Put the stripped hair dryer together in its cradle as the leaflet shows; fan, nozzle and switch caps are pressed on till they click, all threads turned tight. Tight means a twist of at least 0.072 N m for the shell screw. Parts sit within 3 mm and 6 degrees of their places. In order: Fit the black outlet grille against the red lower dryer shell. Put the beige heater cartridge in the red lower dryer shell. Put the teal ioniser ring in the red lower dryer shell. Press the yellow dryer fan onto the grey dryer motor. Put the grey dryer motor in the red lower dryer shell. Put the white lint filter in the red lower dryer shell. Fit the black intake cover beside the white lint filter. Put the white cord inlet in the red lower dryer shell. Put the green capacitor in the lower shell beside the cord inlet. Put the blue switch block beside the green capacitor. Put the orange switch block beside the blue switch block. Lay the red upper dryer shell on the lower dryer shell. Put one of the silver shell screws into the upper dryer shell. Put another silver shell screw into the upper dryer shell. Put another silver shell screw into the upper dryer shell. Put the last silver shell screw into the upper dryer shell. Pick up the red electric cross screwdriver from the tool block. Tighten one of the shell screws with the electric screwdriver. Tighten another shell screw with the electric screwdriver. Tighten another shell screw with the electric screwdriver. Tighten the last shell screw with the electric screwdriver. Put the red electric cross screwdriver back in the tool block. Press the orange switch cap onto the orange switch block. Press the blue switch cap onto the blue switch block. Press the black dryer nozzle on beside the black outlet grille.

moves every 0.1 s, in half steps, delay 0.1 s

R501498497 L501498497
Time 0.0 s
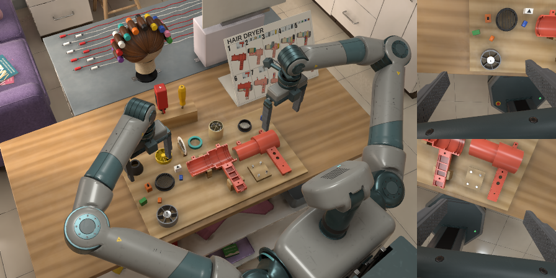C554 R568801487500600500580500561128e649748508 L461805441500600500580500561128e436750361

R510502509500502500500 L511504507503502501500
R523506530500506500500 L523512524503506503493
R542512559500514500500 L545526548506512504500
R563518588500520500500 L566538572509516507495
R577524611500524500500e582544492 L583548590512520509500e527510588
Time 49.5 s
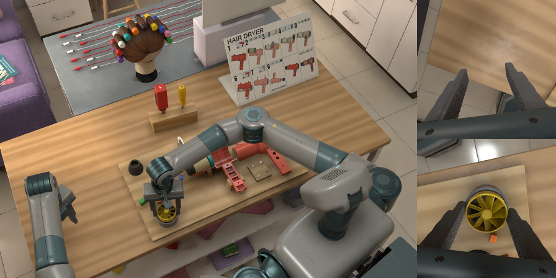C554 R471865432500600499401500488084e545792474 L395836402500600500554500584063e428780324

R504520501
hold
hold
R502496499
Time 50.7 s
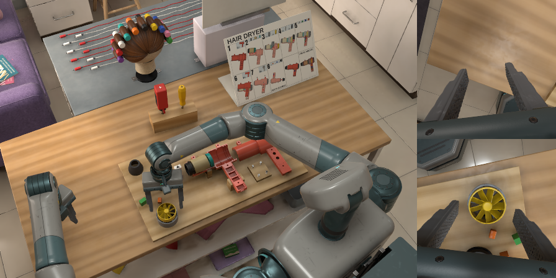C554 R471857434502598481401500488092e549793479 L395836402500600500554500584063e428780324

R500484519449500495500
R500486517449500495500
R500492517452500496500
R502502516456500496500
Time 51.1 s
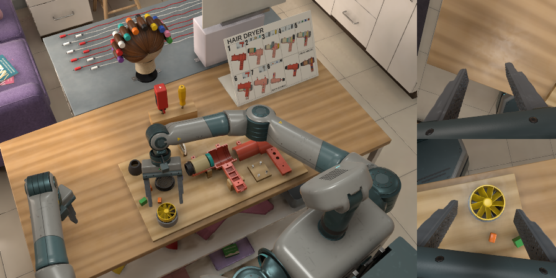C554 R470855437505590456401500488095e551800480 L395836402500600500554500584063e428780324

R502518512467500497500
R502530506480500498503
R503528501
hold
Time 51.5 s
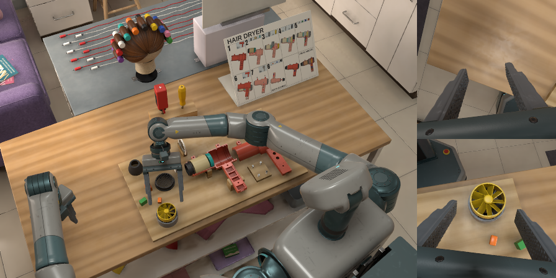C554 R470859439507582443401500488098e551805479 L395836402500600500554500584063e428780324

hold
R504502501
hold
hold
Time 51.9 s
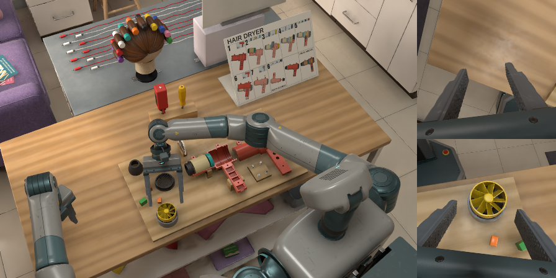C554 R470860439507582443401500488098e552806479 L395836402500600500554500584063e428780324

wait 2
R504512492
R504528486
R505546477
R505554473
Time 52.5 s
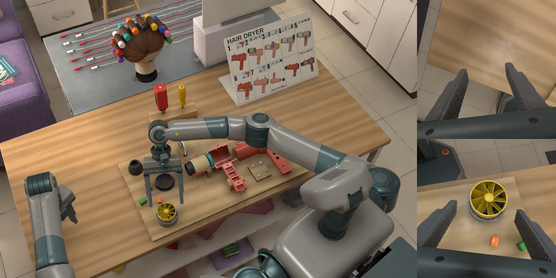C554 R470862438506582443401500488098e552808479 L395836402500600500554500584063e428780324

R505550473500502500500
R505540477
R505526483
R503512490
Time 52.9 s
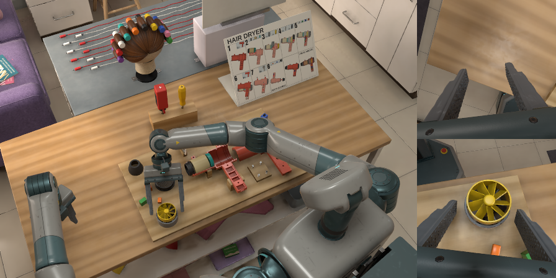C554 R471870434506582443401500489098e552812478 L395836402500600500554500584063e428780324

hold
hold
R502498499500500500471
hold
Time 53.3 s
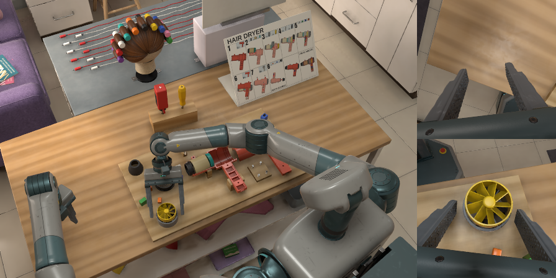C554 R471871433506582443401500489097e552813477 L395836402500600500554500584063e428780324

hold
hold
hold
R504498499
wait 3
R504474501500498500500
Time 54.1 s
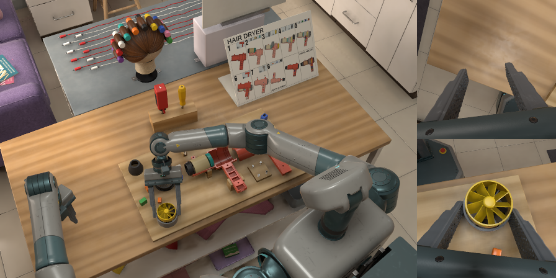C554 R471871433506582443401500489076e552813477 L395836402500600500554500584063e428780324

R508452504503496501500
R516432516510488503500
R527424529518478504500
R537428538525468506500
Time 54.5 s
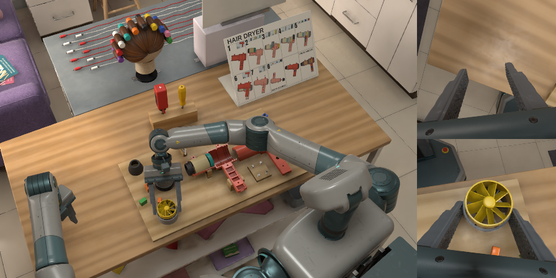C554 R472864435508584447401499484076e552807479 L395836402500600500554500584063e428780324

R541434545530462506500
R543440549531460508500
R543442550531458510500
R541442551530458513500
